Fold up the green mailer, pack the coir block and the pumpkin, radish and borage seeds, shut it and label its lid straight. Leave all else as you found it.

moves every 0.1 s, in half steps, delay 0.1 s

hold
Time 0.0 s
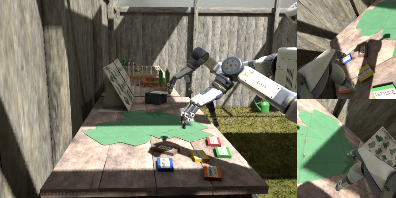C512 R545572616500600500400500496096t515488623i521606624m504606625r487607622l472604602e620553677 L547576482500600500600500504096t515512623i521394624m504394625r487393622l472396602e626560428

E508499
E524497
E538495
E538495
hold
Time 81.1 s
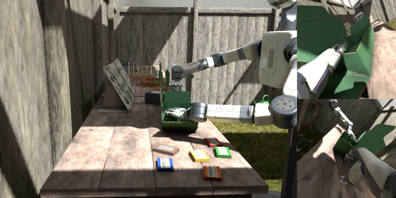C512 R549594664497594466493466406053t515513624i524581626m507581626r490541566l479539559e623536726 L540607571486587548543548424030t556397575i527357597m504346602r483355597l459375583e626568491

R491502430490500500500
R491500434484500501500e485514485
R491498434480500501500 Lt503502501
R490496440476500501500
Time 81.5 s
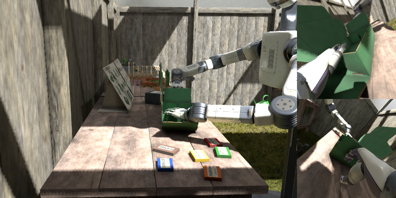C512 R548594651497591458494458410053t515513624i524581626m507581626r490541566l479539559e619540722 L540607571486587548543549424029t555396575i527357597m504346602r483355597l460378585e626568491

R492496442472500501500e497546478
R492492452468500503500e505554478
R496490462466500503500e509560476 Lt505503501
R494486462470500503500e507558474 Ll499506506
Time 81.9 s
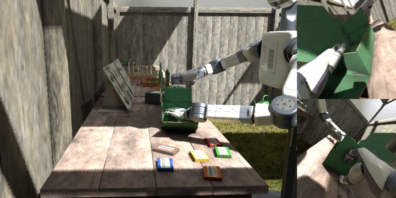C512 R547592640496582443494443418053t515513624i524581626m507581625r490541566l479539559e618547718 L540607571487587548543548424029t554396574i527357597m504346602r483355597l460378585e626568491

R494486452478500501500m499501500e503554470 Lt506503501
R492488440492500500500i500504500e495540470 Lt505502501
R491494432508500498500t500501500i500507501e485516475
R491508436524500497500i500512502m500507502 Lt504502501
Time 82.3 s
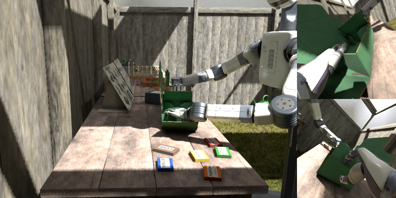C512 R547588633494572431495430428045t515513624i523571624m506575624r490541566l479539559e620557714 L540607571487587547543548424030t556396574i527357597m504346602r483355597l459378585e625568491

R492522458536500497500t500503500i500505501m501500501
R495526482536500497500t500504500i500497500m501499500 Lt505503502l500506506
R496522494532500497500t501508499i500493499m500496499r500500499l500500499
R496522496530500497500m500496499r500500498l500500498 Lt505504502
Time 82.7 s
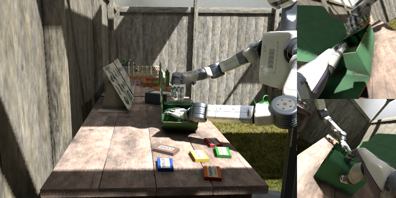C512 R546591625496585448494447415050t515515624i524580626m506581625r490541566l479539559e614554711 L540607571487587548543548424030t557396574i527357597m504346602r483355597l460378586e626568491

R496520496528500497500i500494500m500495500 Ll500506507
R496520498526500497500m500495500r500500498l500500498 Lt504503501
R498520500522500497500i499495500 Lt504502501l499506506
R496514500514500499500t500504500i499494499m500495499 Lt504502501l499506506
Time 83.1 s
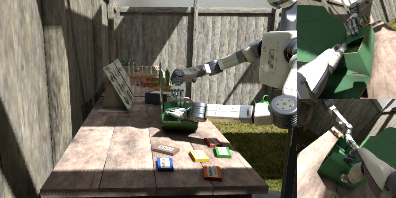C512 R546594625497593464494464407042t515520623i524576626m506577625r490540563l479539557e611549711 L540607571487587548543548424030t555396574i527357597m504346602r483355597l461377585e625568491

Rt500504500
Ri500495499 Ll498505505
R496506502t500504500
Ll498504505
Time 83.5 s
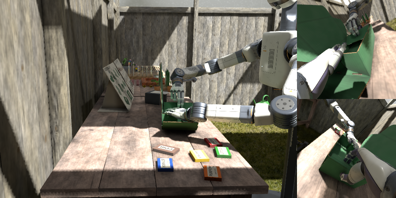C512 R546595625497595468493468406039t515521623i523574625m506575625r490540563l478539557e610548711 L540607571487587548543548424030t556396574i527357597m504346602r483355597l461378586e625568491

R496506500t500505500m500497500
Ri500495500
Ll499506507
Ll498507507
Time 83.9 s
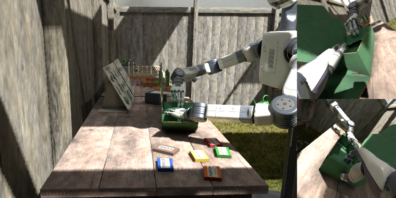C512 R546595625497595468493468406037t515521624i524573625m506574625r490540563l478539557e610548711 L540607571487587548543548424029t556396574i527357597m504346602r483355597l460375583e625568491

Rr500500499
Rl501501499 Ll498507508
Rr500501499 Lt503502502l498508508
R496506498504500500500 Ll497506506
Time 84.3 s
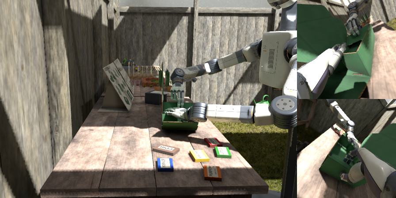C512 R546595625497595468493468406037t515522624i524573626m506573625r490540562l479540556e610548711 L540607571486587548543549424029t556396574i527357597m504346602r483355597l461377585e626568491

R496506498512502506500 Ll497506505
R498506498520502511500e496474510 L508540496t505503501
R500508500522504513500t499506499i499495499m500497499 L506534496498504494500l498507506
R498508502522504511500i499495499m500497499r500500501 L504530498
